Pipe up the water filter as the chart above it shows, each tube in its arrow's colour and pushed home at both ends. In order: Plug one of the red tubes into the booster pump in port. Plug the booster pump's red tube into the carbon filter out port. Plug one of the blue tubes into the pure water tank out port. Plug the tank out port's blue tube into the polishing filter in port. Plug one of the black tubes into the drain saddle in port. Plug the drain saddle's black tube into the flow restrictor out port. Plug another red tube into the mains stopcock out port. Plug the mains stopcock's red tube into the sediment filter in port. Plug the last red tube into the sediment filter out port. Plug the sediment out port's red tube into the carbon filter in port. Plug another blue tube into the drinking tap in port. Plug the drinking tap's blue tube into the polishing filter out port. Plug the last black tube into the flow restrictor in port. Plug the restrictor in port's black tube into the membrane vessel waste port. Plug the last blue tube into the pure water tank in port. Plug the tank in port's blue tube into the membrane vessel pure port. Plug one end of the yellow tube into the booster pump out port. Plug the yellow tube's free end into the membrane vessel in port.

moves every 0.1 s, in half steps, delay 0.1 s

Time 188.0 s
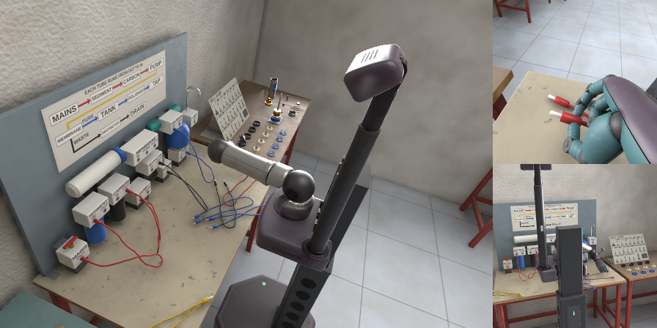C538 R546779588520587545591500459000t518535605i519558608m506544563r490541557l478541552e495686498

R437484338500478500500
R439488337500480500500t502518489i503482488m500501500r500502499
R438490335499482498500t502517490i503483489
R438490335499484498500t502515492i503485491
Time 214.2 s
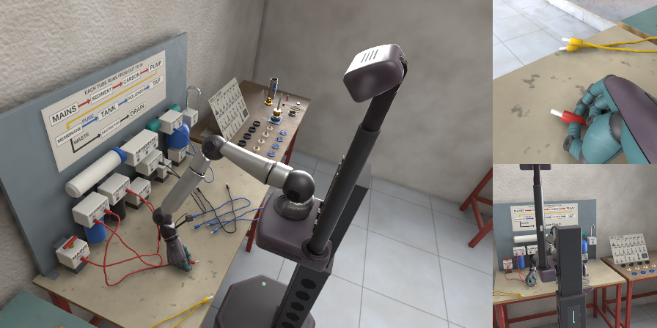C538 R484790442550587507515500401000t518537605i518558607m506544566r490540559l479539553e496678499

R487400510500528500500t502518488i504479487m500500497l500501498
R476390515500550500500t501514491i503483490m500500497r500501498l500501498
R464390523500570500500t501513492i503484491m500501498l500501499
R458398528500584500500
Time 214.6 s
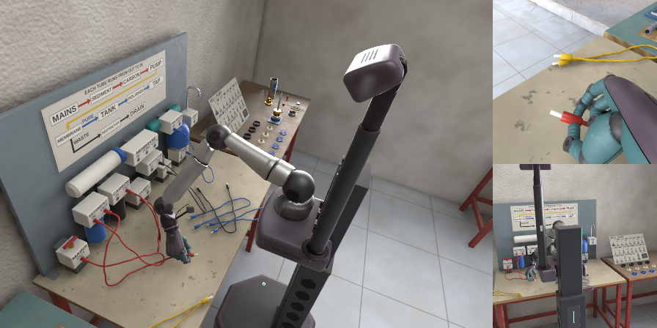C538 R481775443550587500499500400000t518536605i519558607m507544562r490541556l478541551e502665506

R453408532500592500500t502514492m500501500r499502500l500501500
R452418531498594501500
R451426531498596501500t502516491m500500501
R451434531498596501500t502515491
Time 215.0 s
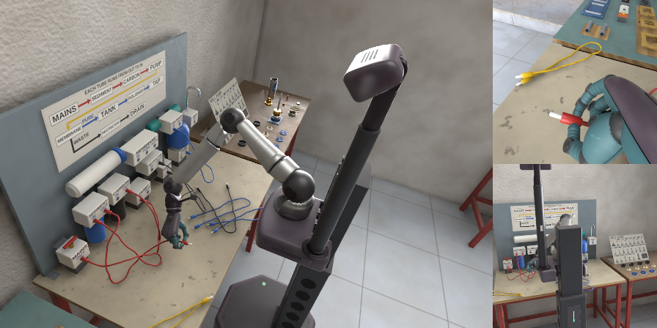C538 R474762447544587477454500411001t518535605i519557607m506545562r490543556l478542551e515653516

R449440532500596500500t502516491
R449444532500596500500
R449448532500594500500t502515492
R449450532500594500500
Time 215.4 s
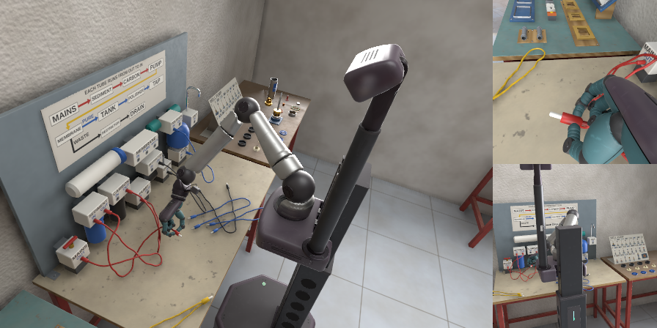C538 R465752450528587458417500445001t518535605i519557607m506545562r490543556l478542551e526645521

R449454532500594500500t503516491
R450458530500596500500
R450462530500596500500
R450464530500596500500e513512514
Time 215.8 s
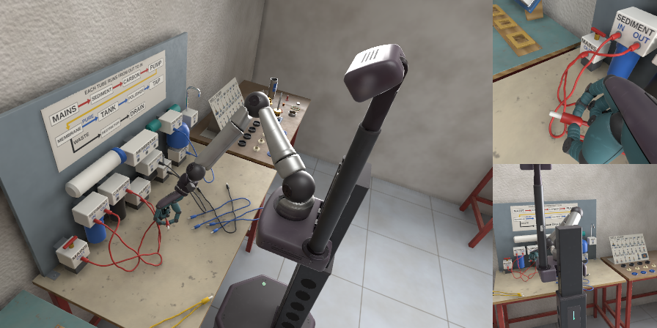C538 R456746454505586450400500491001t518535605i519557607m506545562r490543556l478542551e533642524

R448466530501596502500t503519488i503482488e494518507
R447470529501596502500t503522485i504479485e474522496
R447474529503594501500t504525483i505477483e455516479
R446476527502594499500t504528480i506475480e437512463
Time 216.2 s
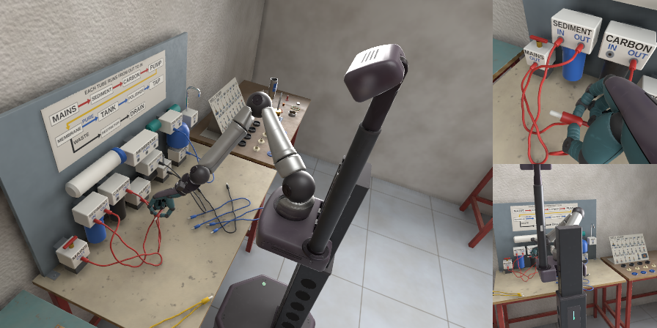C538 R447741459480586454408500540001t518535605i519557607m506545562r490543556l478542551e531644524

R446478527502596499500t505530477i507473477
R444482526502596499500i507472476
R444486526503596501500
R441492525503596501500e406530424
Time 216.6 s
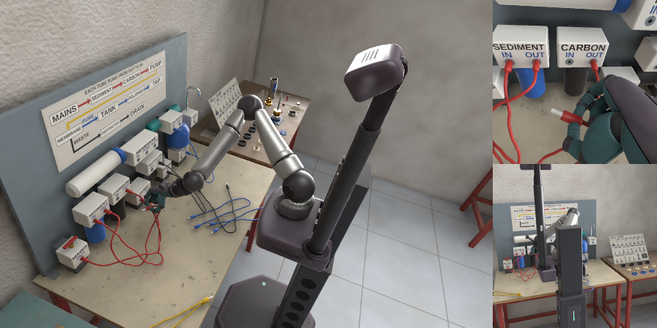C538 R437738464461587469438501579000t519537605i519558607m506545562r490543556l478542551e519645516

R441496525503596501500e407542422
R441504525502596499500
R440512523502596499500
R440526523502596499500
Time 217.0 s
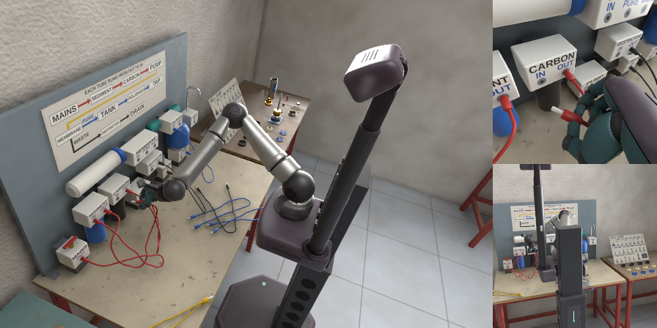C538 R427738469451587492484500599000t520537605i518558607m506545562r490543556l478542551e506652504

R444538521502588499500
R454550519502570499500t503527479
R467550515501548502500t502524483i507473479m500500499r500501499
R483536510501526502500t501521486i505476482m500501498r500501498l500501499
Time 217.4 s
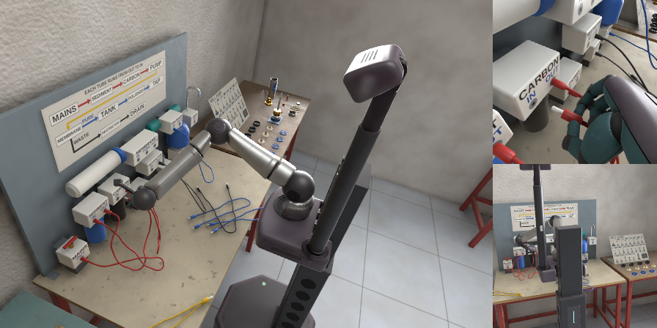C538 R418743473453587514527500596000t520537605i518558607m506545562r490543556l478542551e495663492

Rt501517489i505479486
Rt500513493i504482490
Rt500513493i503484490
Rm500499501r500500501
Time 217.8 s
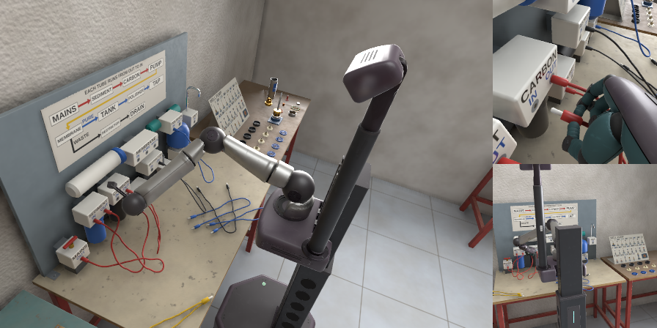C538 R417747474453587518535500594001t519536605i518558607m506546561r490544554l478543550e494666490

hold
hold
Rm500500501l501499501
hold
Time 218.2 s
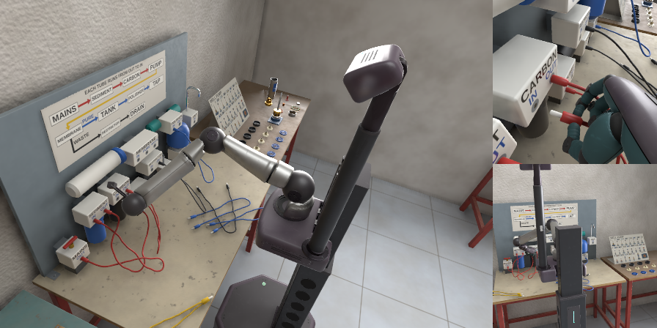C538 R417747474453587518535500594001t518535605i519558607m506545561r490544555l478543550e494666490

R499498503498502496500
R492498506494506487500
R483496510490510478500
R479496512490510478500
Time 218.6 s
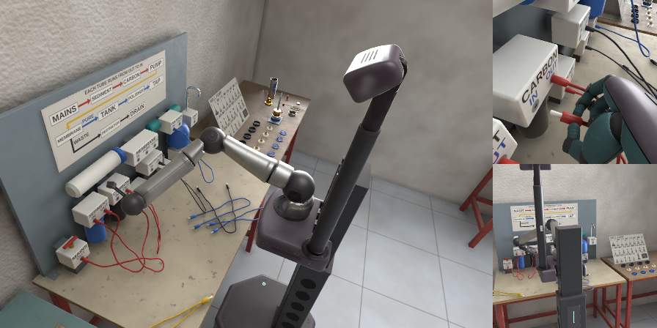C538 R416747474456588517536500593001t518535605i519558607m506545562r490544555l478542550e493667489

R477498513
R481498511
R483498510
R485498507
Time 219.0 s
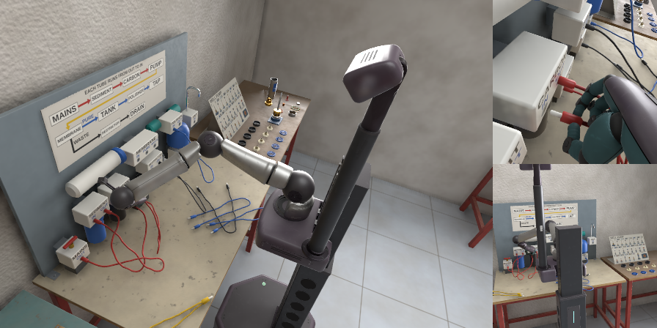C538 R413747476464592515540500592001t518535605i519558607m506545562r490544555l478542550e492669486

R487498506
hold
hold
Rt502517490i503481487
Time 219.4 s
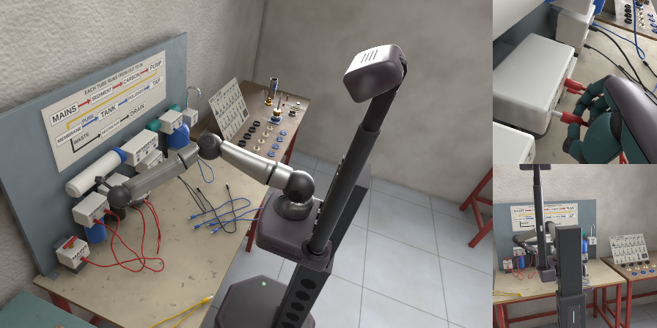C538 R411747476465592515540500592001t518535605i519558607m506545562r490544555l478542550e491670485

Rt503521488i504479484
Rt503523485i505476481
Rt504526482i506474478
Rt505530477i507472474
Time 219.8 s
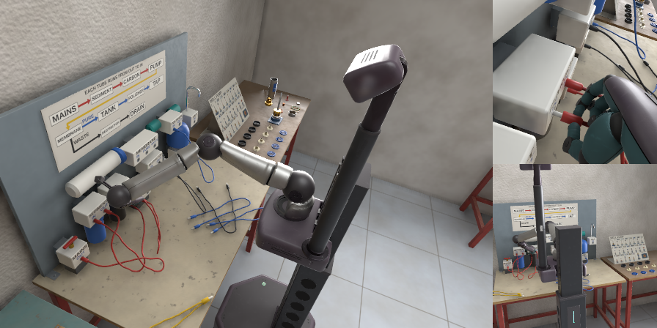C538 R411747476464592515540500592001t518536605i519557607m506545562r490544555l478542550e491670485

R499494503501498502500
R497492503t505530477i508471474
R492492506
R488492508500498500500
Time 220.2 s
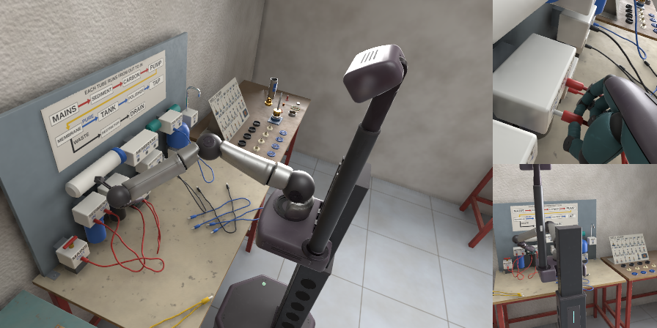C538 R410747476464592515539500592000t518537605i518559607m506545562r490544555l478542550e491670485

R482494508
R480494509
R480496509
R478494510
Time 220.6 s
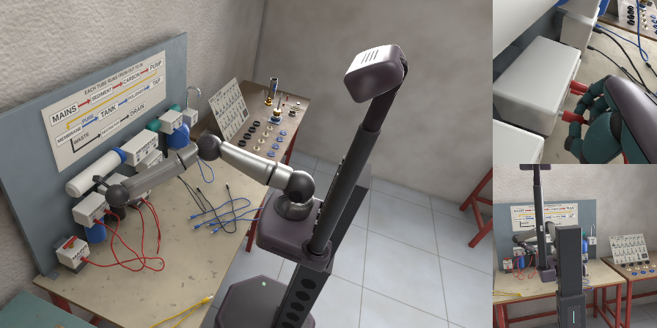C538 R409747477464592515538500592000t517539605i518560607m506545562r490544555l478542550e491671484

R475496512t506527479i508468473
R473496512
Rt508527478i508467474
hold
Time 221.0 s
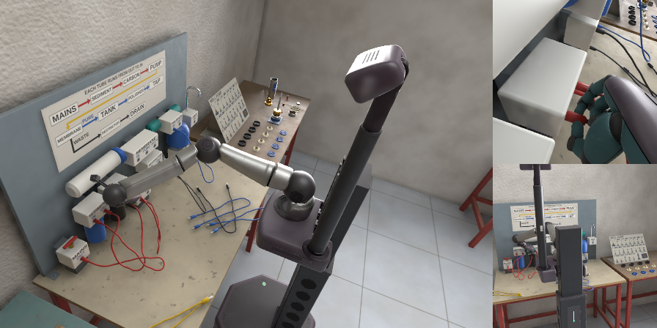C538 R406747477464592515539500592000t514540604i518561607m506545562r490544555l478542550e490672482

hold
hold
R494496505t507519486i506474484
R496498502500500500500t502506497i502491497
R500498500t500499500i500501500
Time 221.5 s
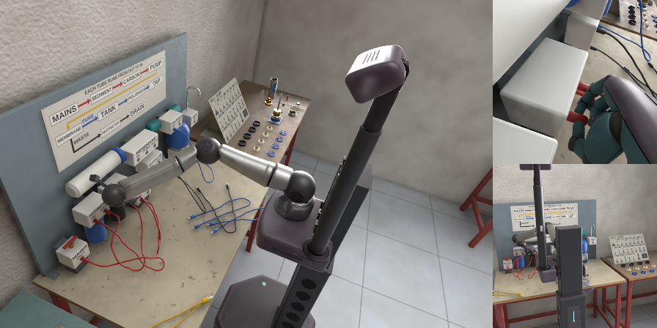C538 R406747477464592515539500592000t513539604i518561607m506545562r490544555l478542550e490672482

R502498499t500497500i500503500
R509490496t501494500i499505499m500500501
R523478492t502487503i499508500m500499505r500499502l500499501
R553458482500498500500t503488504i499509500m500499506r500498506l501498505
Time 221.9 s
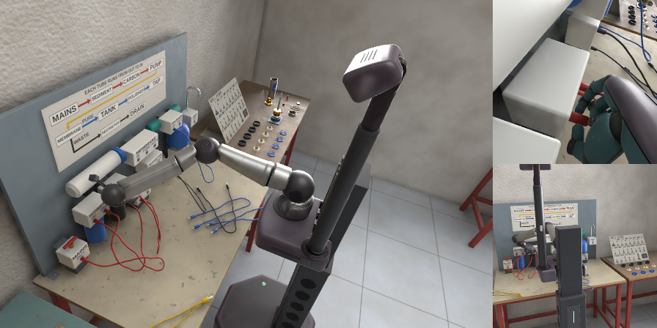C538 R406746477464592515539500592008t514533604i517567607m506545564r490543556l478542551e490671482

R583446471501498502500t503493502i500503500m500500506r500498504l500498504e527444549
R620444459502496504500i500498500m500500506r500498506l501499506
R648446448502494504500m500500505r500499505l500499504
R667454441502492505500m500499504r500499505l501500504
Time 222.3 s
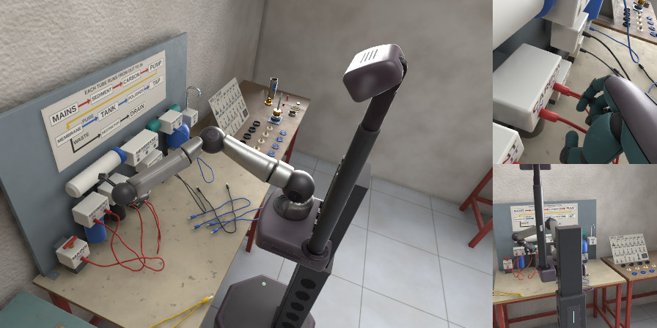C538 R421738471462591515537500593016t517526606i517569608m506544572r490540563l479539557e495661490

R676458437502492505500r500500502e546414534
R679466436502490505500m500500502r500500502e542414514
R681470435502490505500r500500501l500500501e540406491
R682478437502490505500e535408475
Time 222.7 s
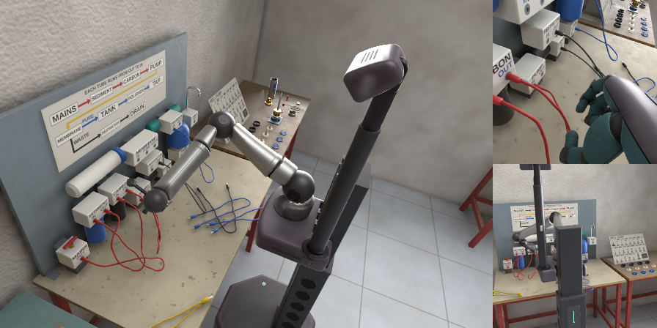C538 R446732461458590514532500595015t517526606i517568608m506544574r490540566l479539559e502648494

R682482437502492505500
R684488436501492506500e519434454
R678494438501492506500e512440435
R655502449501492506500
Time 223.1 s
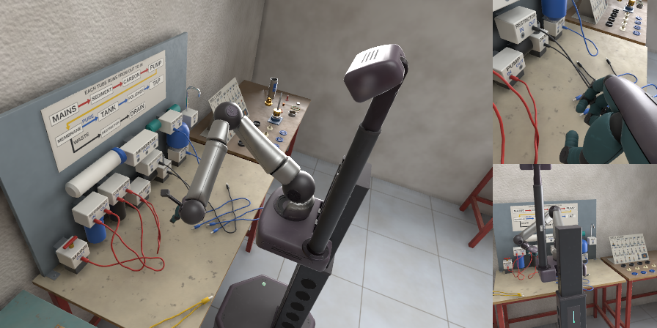C538 R473730451454588513527500596015t517526606i517568608m506544575r490540566l479539560e505637488

R620510460502492505500
R575510477
R541508488
hold
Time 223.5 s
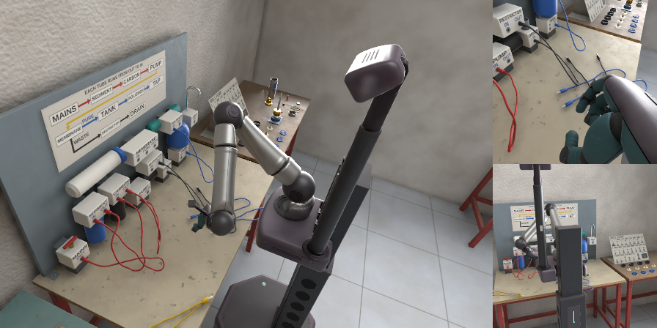C538 R487731446451586512524500597015t517526606i517568608m506544575r490540566l479539560e504634480

hold
hold
hold
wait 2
B500497500
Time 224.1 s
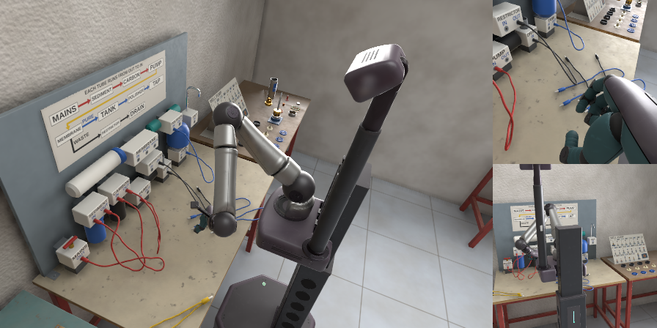C538 R488732446451587512524500597015t517526606i517568608m506544575r490540566l479539560e504634480

B500486500
B500471500
B500456501
B500445501
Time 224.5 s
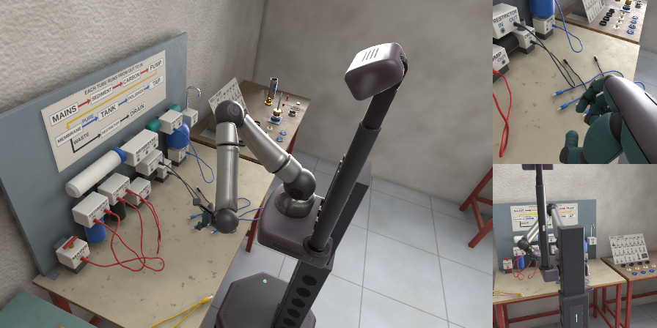C538 R492732455452587512524500597015t517526606i517568608m506544575r490540566l479539560e508634490

B500438501
B500437500
B500442501
B500451501
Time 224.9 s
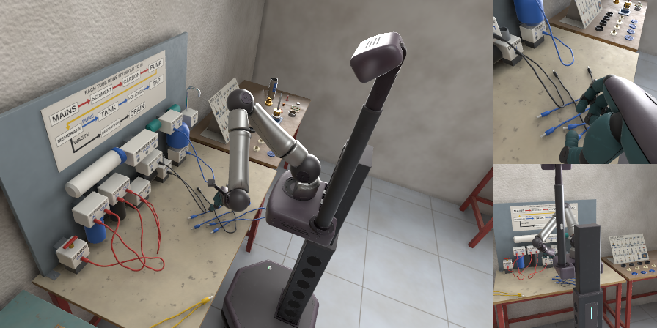C538 R501732479451587512524500597015t517526606i517568608m506544575r490540566l479539560e516634513

B500463501
B500477500
hold
hold
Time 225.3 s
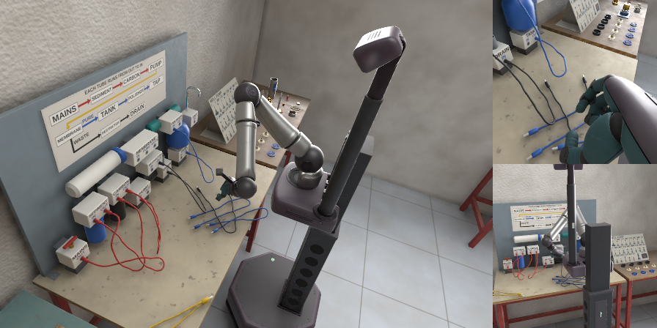C538 R505732490451587512524500597015t517526606i517568608m506544575r490540566l479539560e520634523

hold
hold
hold
hold
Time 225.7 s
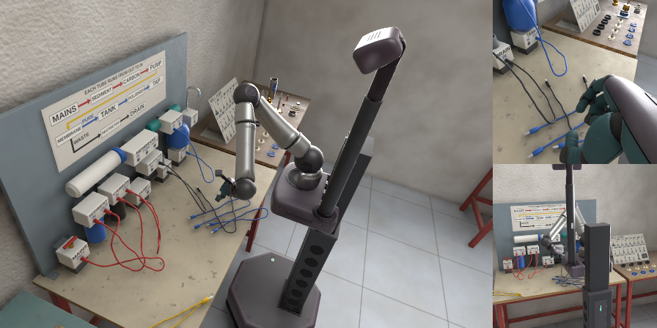C538 R504732488451587512524500597015t517526606i517568608m506544575r490540566l479539560e520634522

hold
hold
R503524503
R504552505
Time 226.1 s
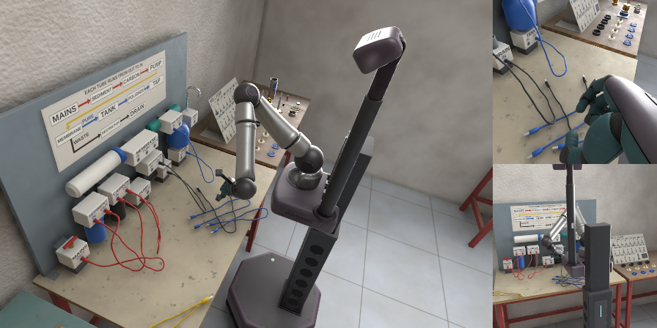C538 R504732488451587512524500597015t517526606i517568608m506544575r490540566l479539560e520635522

R504592505
R505620506e440594470
R507642506e436614465
R508650507e441624465
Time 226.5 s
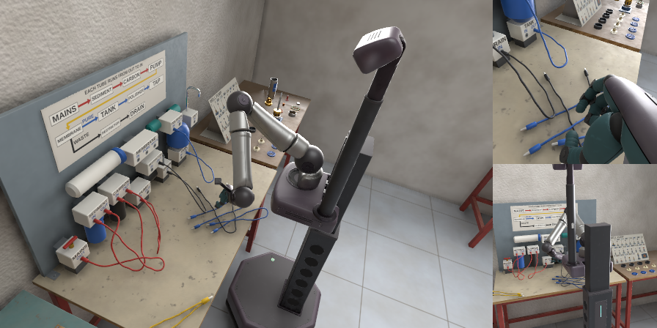C538 R504748489451587512524500597015t517526606i517568608m506544575r490540566l479539560e512646518

R508654507e449628464
R507650506
R507628506
R506600504
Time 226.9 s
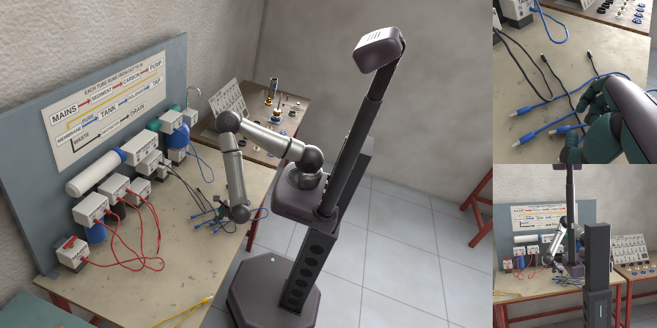C538 R505771490451587512524500597015t517526606i517568608m506544575r490540566l479539560e504665512

R504562505
R503532503
hold
hold
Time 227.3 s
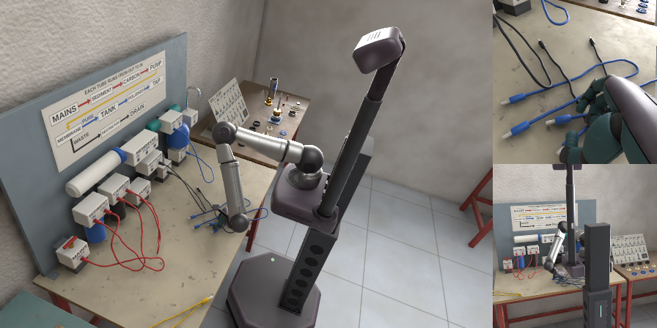C538 R505779490451587512524500597015t517526606i517568608m506544575r490540566l479539560e503672510

hold
hold
R488500517500508500500t500497500i500503500
R475504531500514500500
R468512536500518500500t500497500
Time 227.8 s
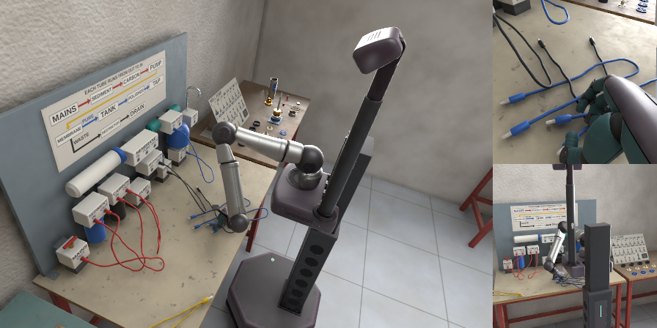C538 R504779492452587513526500597018t517524606i517570608m506544575r490540566l479539560e503671512

R475524531500520500500
R485546520500518500500
R492564512500514500500
R496564506
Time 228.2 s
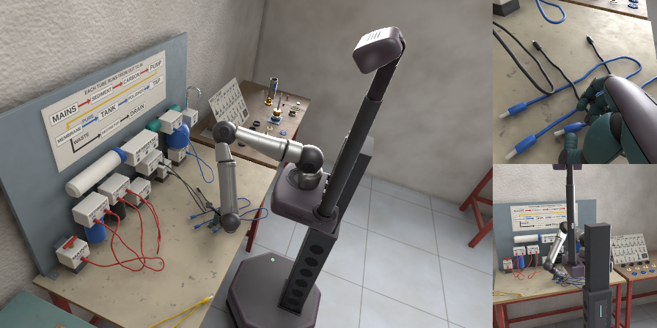C538 R500784496453587518535500594020t517522606i517571608m506544575r490540566l479539560e503675514

R500554504
R503538501498502501500
R503526501
R503518501
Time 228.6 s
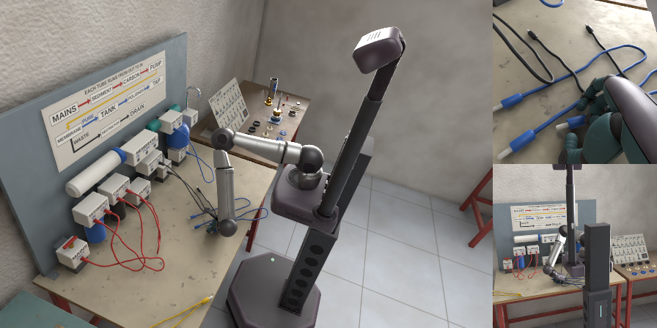C538 R500791496454587519537499593020t517522606i517571608m506544575r490540566l479539559e503680513

hold
Ri499500500
hold
hold
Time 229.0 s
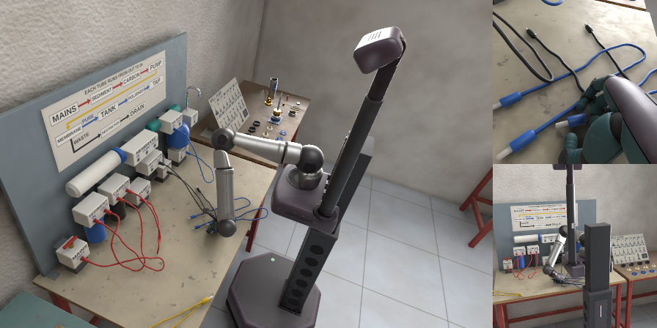C538 R500791496456588519537499593020t517522606i517571607m506544575r490540566l479539559e503681513

R503510501t500505500i500495500e500512500
R503508501e500510500
R503506501498498505500i501495500e500508500
Ri501495500e500508500
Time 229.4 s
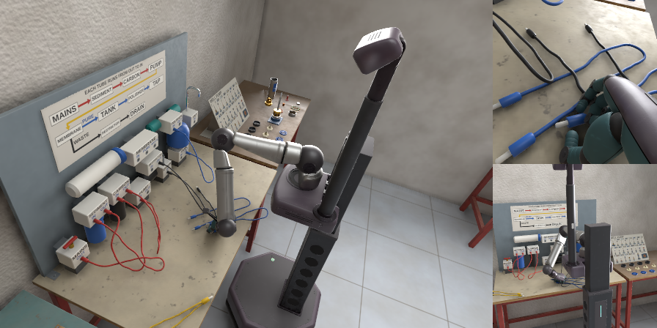C538 R500791496456588519537499593014t517527606i517568608m506544575r490540566l479539559e503681513

Rt501501500i501495500
R503508501498498505500t500502500i500495500
Rt500503500i500495500
R503508501498496505500t500503500i500495500
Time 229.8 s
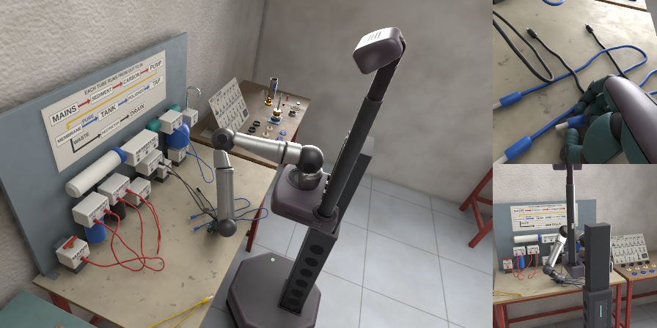C538 R500791496455588519536499593009t517529606i518563608m506544575r490540566l479539559e503681514

Rt500499500i500499499
Rt502513494i503486492m500500498r500501499l500500499
Rt504526485i506476482m500500497r500500497l500500497
Rt505533477i507470475m500500497
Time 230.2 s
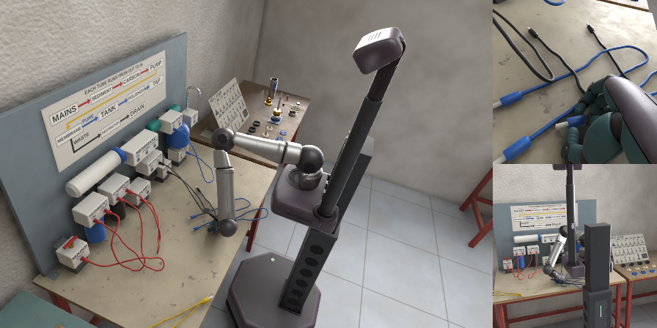C538 R500791496455588518535499594003t517533605i519558606m507544572r490540564l479539558e503681514

R500508500498498505500t505530479i506473479m500500497r500500497l501501497
Rt506529480m500500497r500500497l501501498
R499506498500498504500t507527482m500500497l501501498
Ri506472479m500500497r500500497l500500498
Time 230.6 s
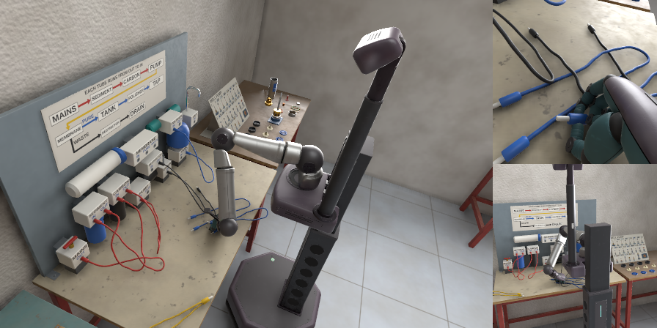C538 R500791497455588517534499594000t515538603i519558606m507544568r490540562l479540555e503681514

Rt507526482i507471478m500500497l500500498
Rt507526481i507470476m500500497r500500497l500500498
R498506496498500505500
Rt507526480i508469474m500501498r500501497l500501498
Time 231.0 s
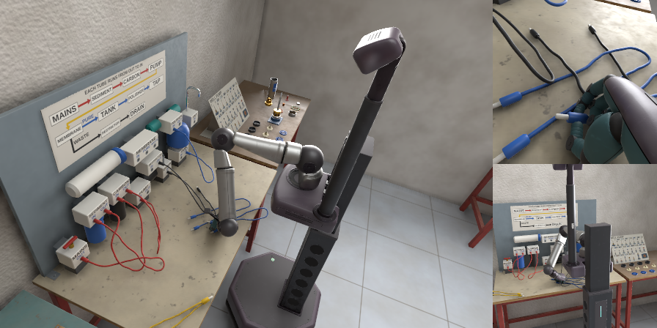C538 R500791497455587518534499594000t516539603i519559608m507544564r490541561l479540553e503681513

hold
hold
Rt505524481i506474479r500501497l500501498
Rt506525479i507474477
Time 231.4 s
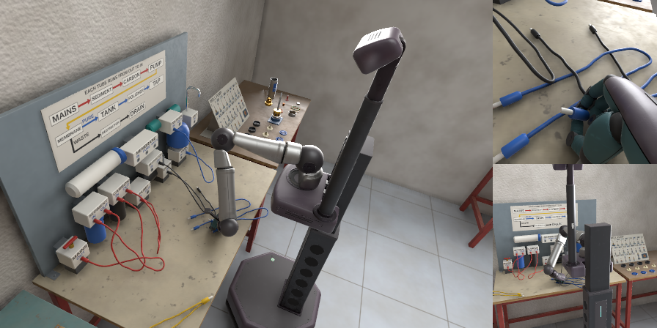C538 R500791497454587517533499594000t517543603i519552605m507546562r490542559l479542552e503681513

Rt506526478
Rt506526477i507473475r500501498
Rt506526476i507472474
R501498497499502503500t506526476
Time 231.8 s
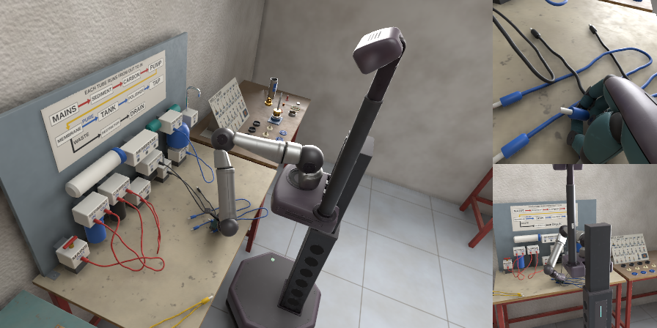C538 R500791497454587517533499594000t517544604i519552606m507546562r490543557l478542551e503681513

R502488499500500500500
R499478492500494500500
R494472483500486500500
R488470468501472502500t506526477i507472475r500500499
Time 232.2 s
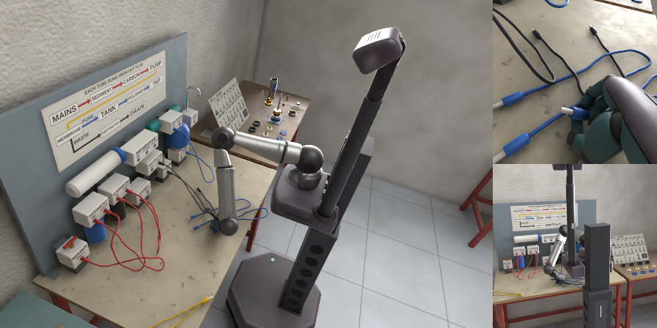C538 R500789495454588516531499595000t517544604i519552607m507546563r490543556l478542550e503679513

R483474457501460502500t505523481i506474479m500500499
R477480449501452502500t504520484i505477482
R475486443499448503500
R471492441498446501500
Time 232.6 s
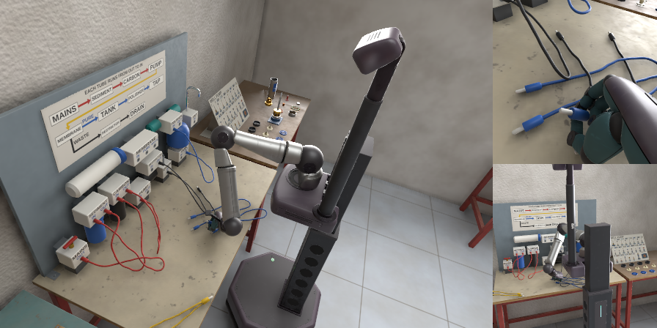C538 R497786488451587506509499600000t517544605i519551607m507546562r490543556l478542550e503675508

R469496437498444501500t504518486i504480484r500501499
R468500438498444501500t504515490i504483488
R467506436498444501500t503514491i503484489
R462514436498444501500
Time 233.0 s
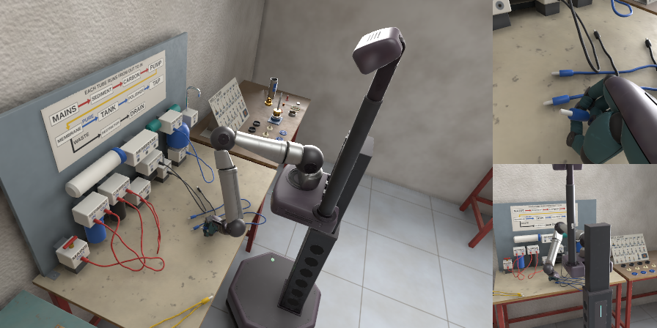C538 R491786478452587491481500598000t517543605i519551608m507546562r490544555l478542550e503672502

R460522435498446501500
R465526446499458503500m500500501r500499500
R473526460499470503500
R483518477
